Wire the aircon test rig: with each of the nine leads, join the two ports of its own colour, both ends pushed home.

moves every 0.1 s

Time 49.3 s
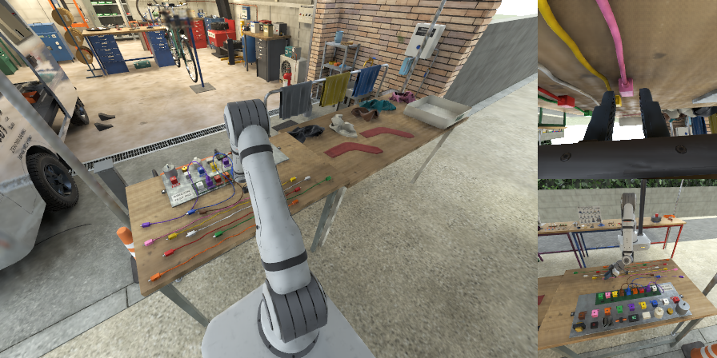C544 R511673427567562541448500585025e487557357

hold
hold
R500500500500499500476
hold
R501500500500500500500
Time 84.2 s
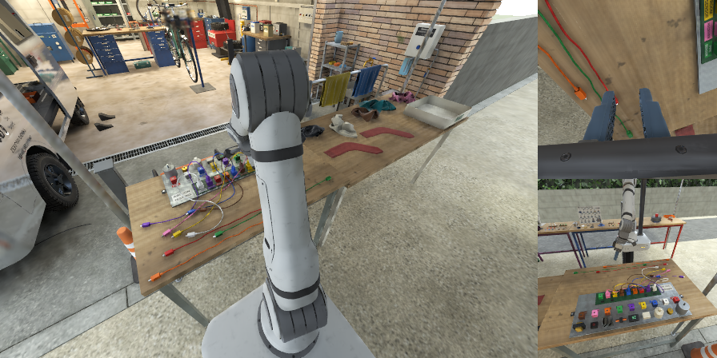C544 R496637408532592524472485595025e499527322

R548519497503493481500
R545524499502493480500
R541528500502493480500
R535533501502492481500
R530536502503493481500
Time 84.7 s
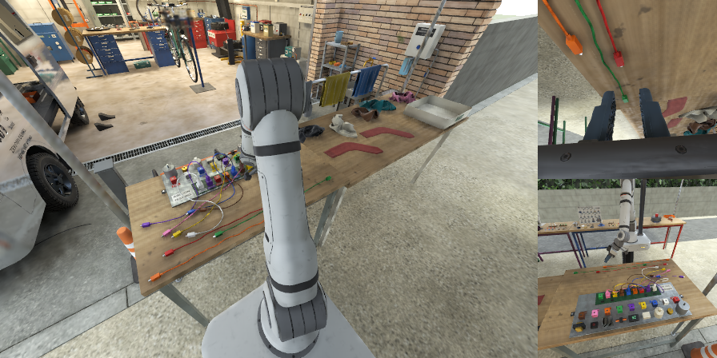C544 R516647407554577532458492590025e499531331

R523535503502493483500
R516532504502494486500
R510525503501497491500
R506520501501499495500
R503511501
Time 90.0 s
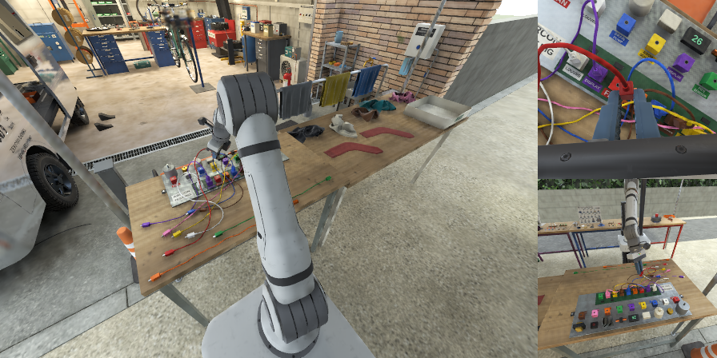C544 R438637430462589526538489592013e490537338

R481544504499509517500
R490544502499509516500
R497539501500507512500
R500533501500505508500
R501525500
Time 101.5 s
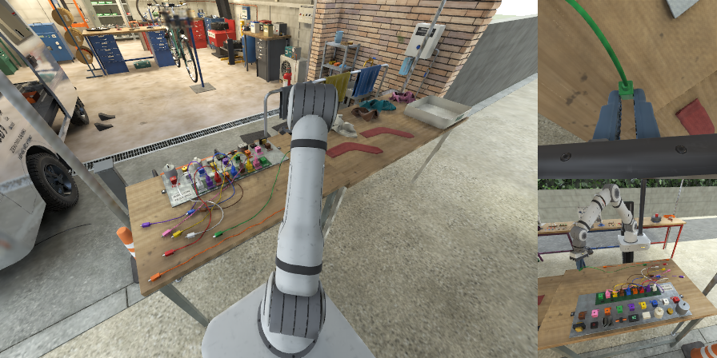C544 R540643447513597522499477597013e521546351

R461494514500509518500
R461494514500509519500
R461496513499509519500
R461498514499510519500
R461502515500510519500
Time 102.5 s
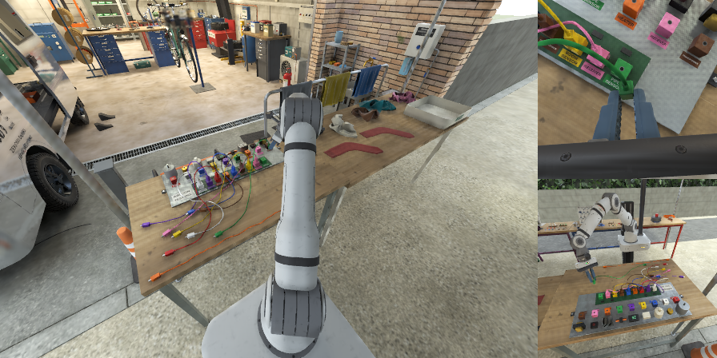C544 R503646461462589526540491591013e518557361

R479527509500508516500
R485527507500506512500
R491523504500503507500
R495518502
R498510501
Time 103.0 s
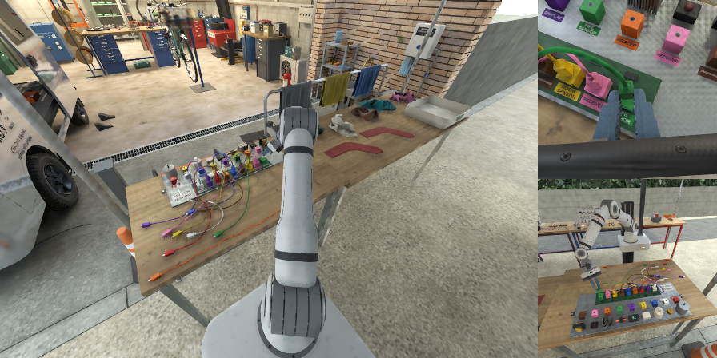C544 R494659465447579531550501586013e519566366

hold
hold
hold
hold
R500504498
R500507497
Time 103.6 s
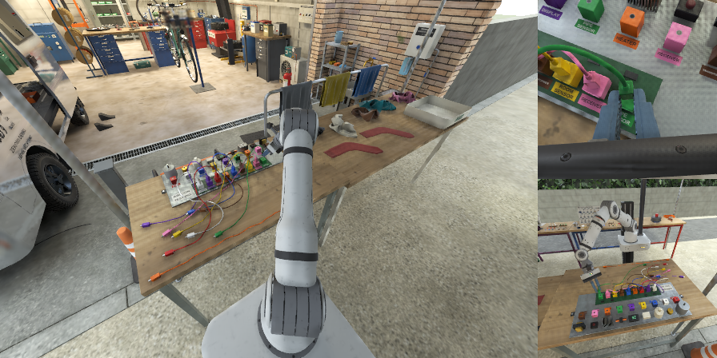C544 R494660465447579531550500586013e519566367

R500509498
R500507499
R500506500
R500506500
R500509500
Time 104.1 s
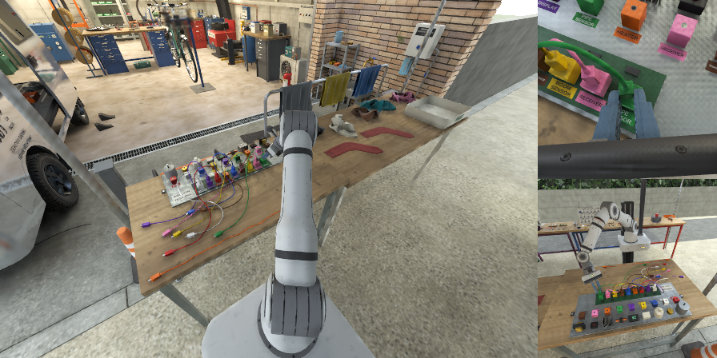C544 R494664465447579531550500586013e519568368

R500513499
R500517499
R500521499
R500521499
hold
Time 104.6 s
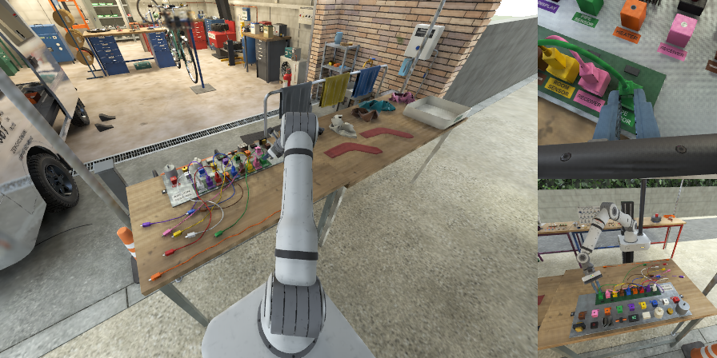C543 R494665466445577533550499587013e519569370

hold
R499518500
R499514500
R499509500
R499504500
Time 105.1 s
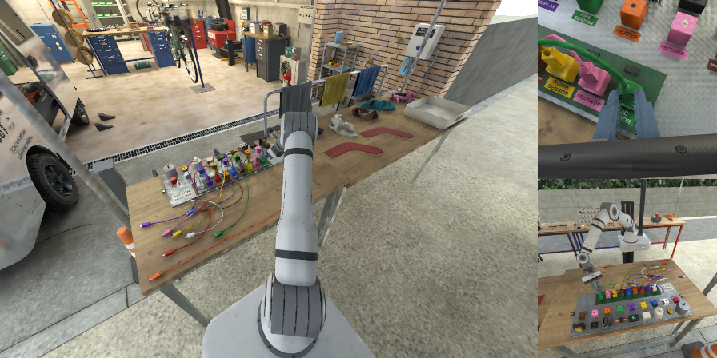C544 R494665465446578532550500587013e519569369

R499501499
R499500499
hold
hold
R500505499
R500510499
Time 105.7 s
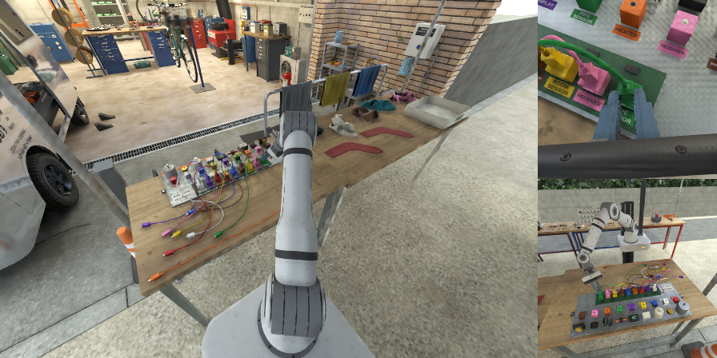C544 R494665465447579531550500586013e519568368

R500515499
R500520499
hold
hold
hold
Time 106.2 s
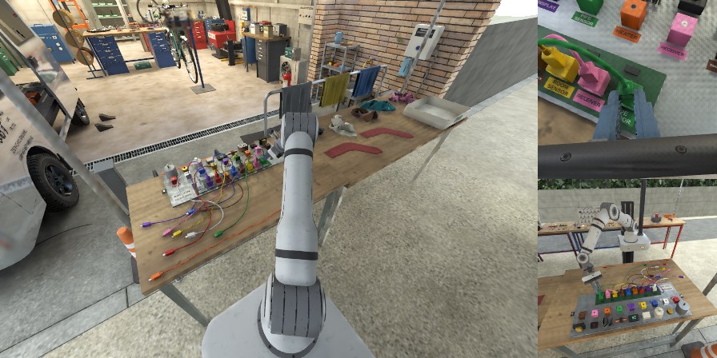C543 R494665466445576533550499587013e520569370

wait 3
R499515499
R499509499
R499505500
R499501500
hold
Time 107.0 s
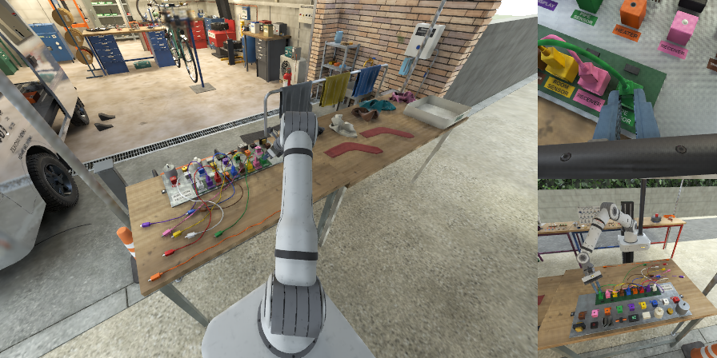C544 R494665465446578531550500586013e519568368

R500500499
hold
hold
R500506499
R500513499
R500519499
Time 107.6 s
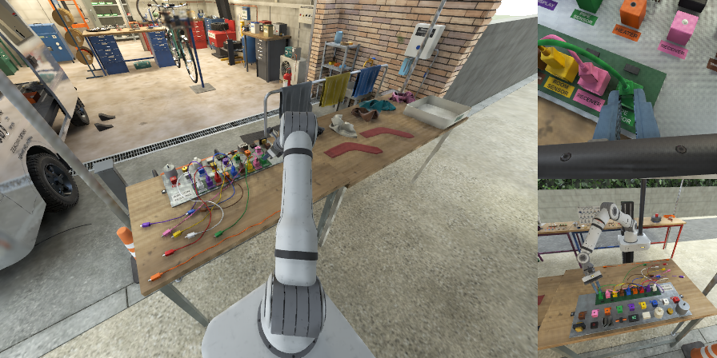C544 R494665465446578532550500586013e519569369

R500524499
R499525499
hold
hold
R499521500
hold
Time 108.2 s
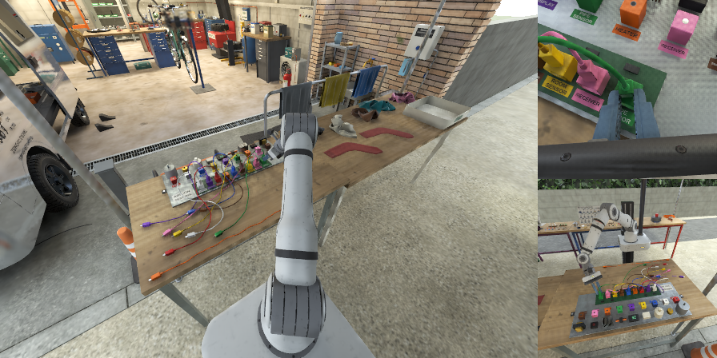C543 R494666466445577533550499587013e519570370

hold
R499514500
R499508500
R499502500
R499498500
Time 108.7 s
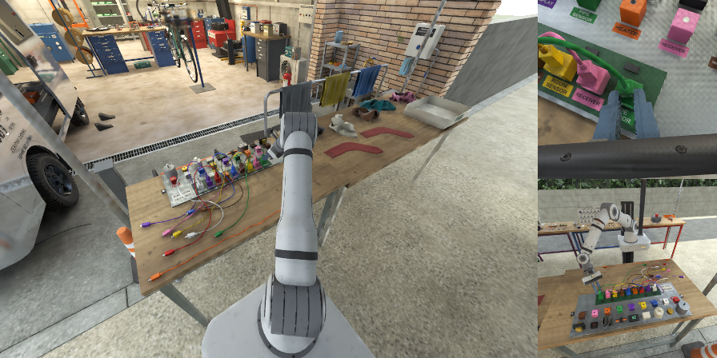C544 R494666465446579531550500586013e519569368

R499497500
hold
hold
R500499499500500500500
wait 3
R500499500500500500500
hold
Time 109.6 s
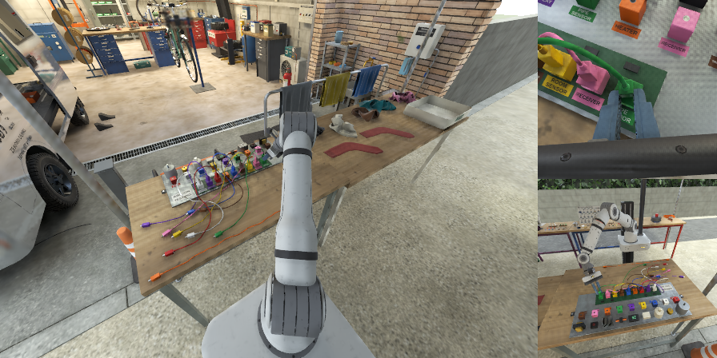C544 R494666464448580531551500586013e519569368

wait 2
R500499500500500500510
R500499500500500500508
hold
R500500499
R500499499
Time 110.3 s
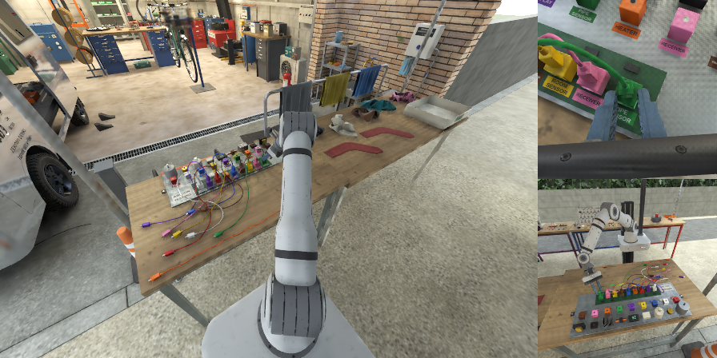C544 R494666465448580530551500586021e519569368

R500492500501500501500
R499485500
R497481501
R494483503
R493489505
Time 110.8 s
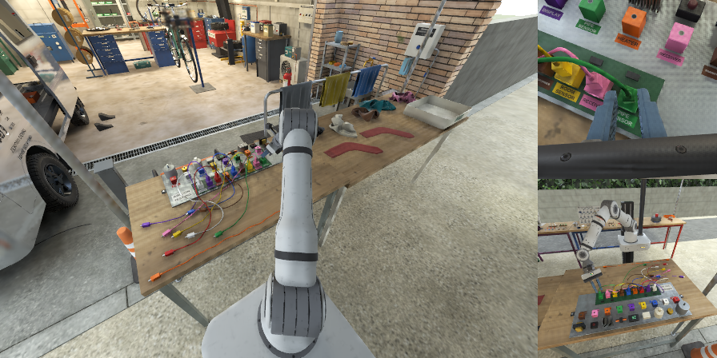C544 R493659465447579531551500586021e518565366

R493495504
R495499502
hold
hold
R500500500500500501480
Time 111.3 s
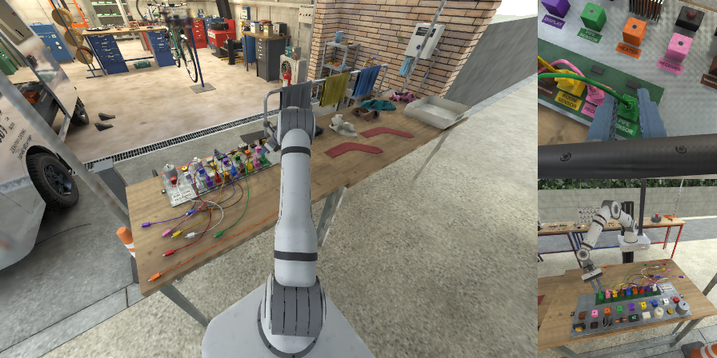C544 R491658466447579531551500586021e517566367

hold
R500500500500500500500
hold
hold
hold
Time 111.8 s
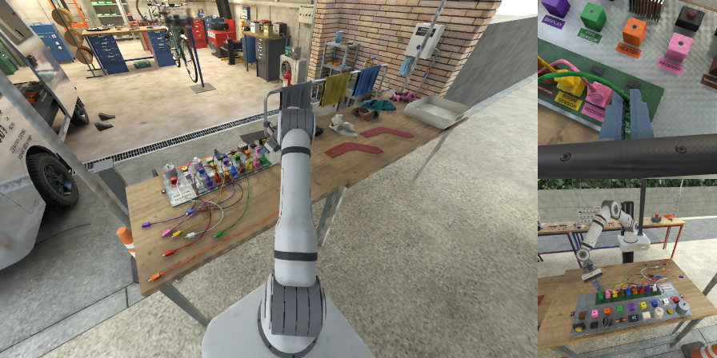C544 R491658466447579531551500586005e517566367

R500501500
R500505500
R500509500
R500514500
R500519500
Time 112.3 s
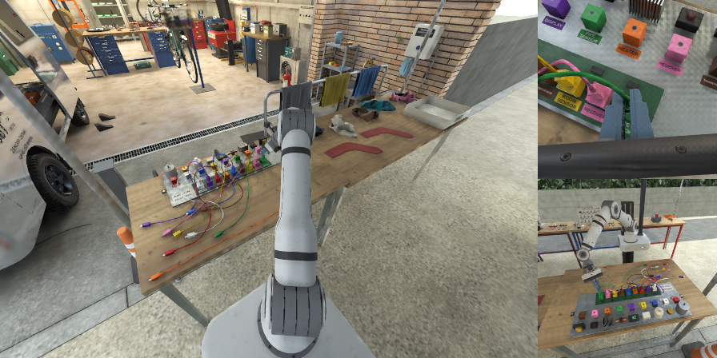C543 R491658467446578532551499586005e517566368

R500524500
R500527499
R499527499
hold
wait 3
R499525499
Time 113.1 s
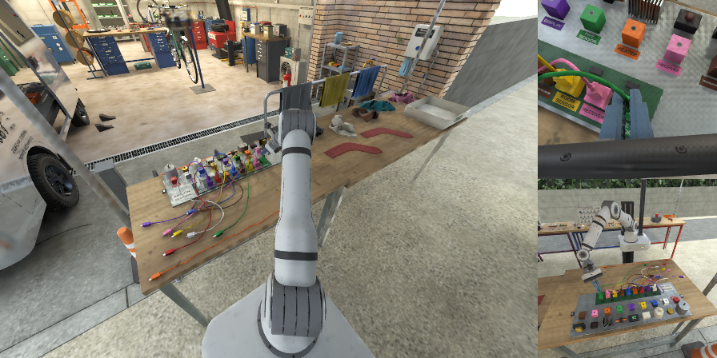C543 R491659468445577534551498586005e517567369

R499519499
R499512499
R499507499
R499503499
R499502499
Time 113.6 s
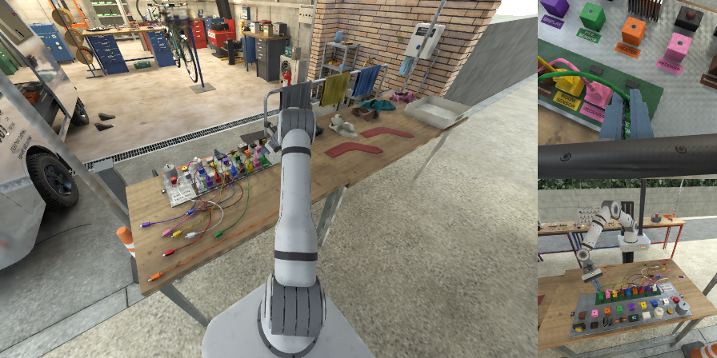C544 R491659466447578532551499586005e517566367

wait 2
R500501499
hold
R500500499
R500500499499500500519
hold
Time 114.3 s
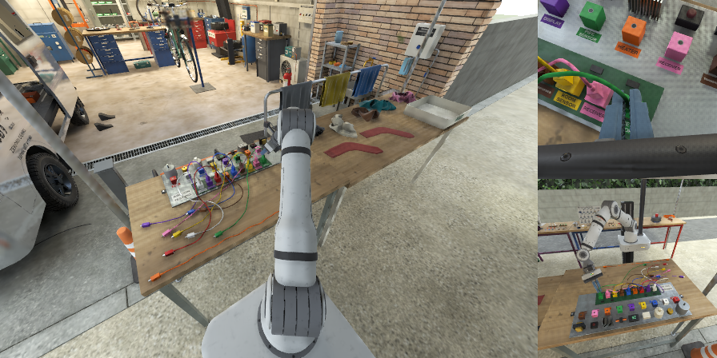C544 R491659466447579531551500586005e517566367

hold
hold
hold
hold
R501498500
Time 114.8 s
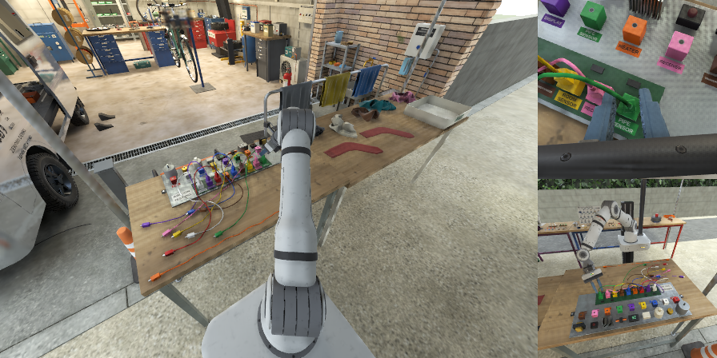C544 R491659466447579531551500586024e517566367

R505492497
R510483494
R516472491
R519465489500499499500
R519463490500496493500
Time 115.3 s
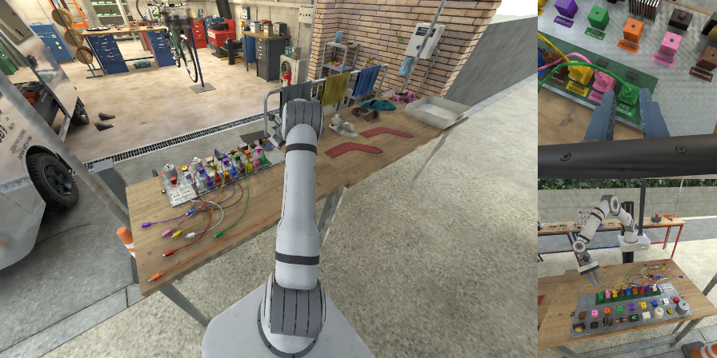C544 R498647462448580530550500587024e520559362

R517465489501493487500
R513470485501491483500
R512476477500491482500
R511484469500490482500
R510490465500490482500
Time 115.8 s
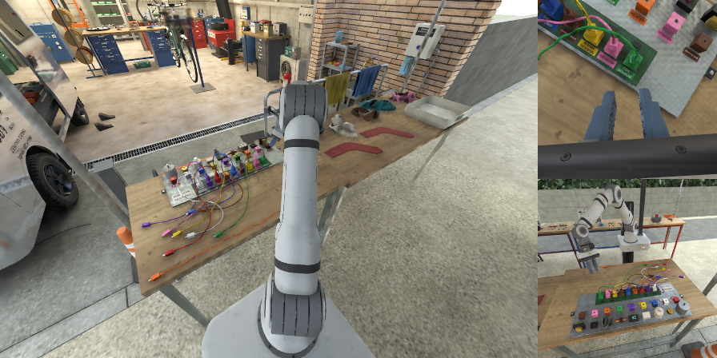C544 R504635451469592525533486593024e517547352

R508496462500490482500
R507499461500491482500
R508500461500491482500
R508501462500490482500
R507502462500490482500
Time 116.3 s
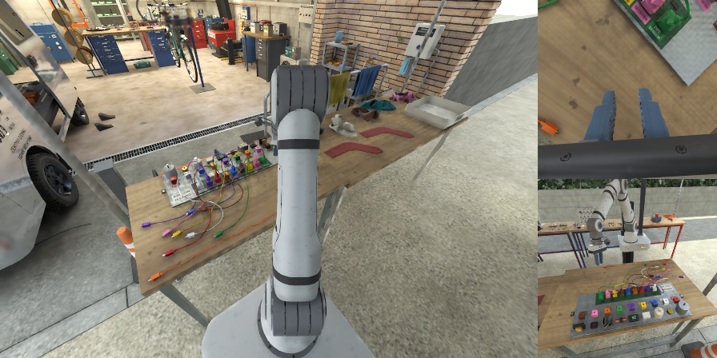C544 R508634432495597522512479597024e512534337

R506503462500490482500
R506503462500491482500
R506503462500491483500
R507505462500490483500
R507506462500490482500
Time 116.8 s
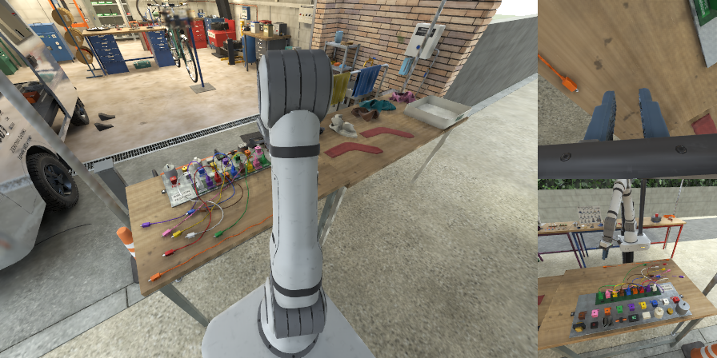C544 R511636415519595524491478597024e507527324

R507509463500490482500
R508511465500491482500
R509514467500491482500
R509518469500491482500
R509522472500490482500
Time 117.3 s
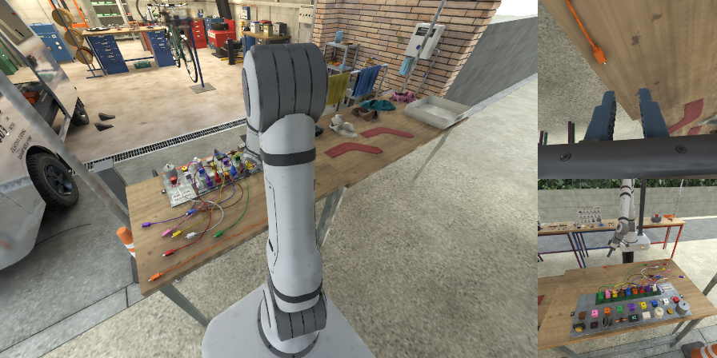C544 R515643396546583530467485593024e503524317

R510526477500490482500
R511529482500491482500
R510531488500491482500
R509531493501491483500
R508529498501492485500
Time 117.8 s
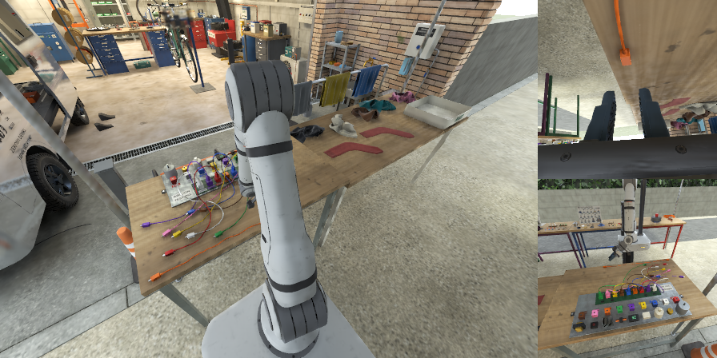C544 R520658389564566540449497586024e495531330

R506524500500495491500
R505519501500498496500
R503510500500499499500
R501504500
hold
hold
